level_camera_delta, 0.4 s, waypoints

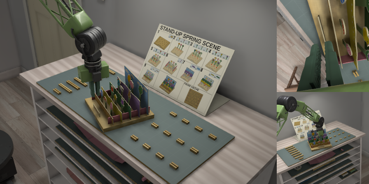R -165 699 1074, 1 100 0, 90 -1 44, 10. Base. Camera 806, 1 53 85, 100 -1 0

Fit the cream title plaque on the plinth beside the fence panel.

R482407508500500500551 B500500500
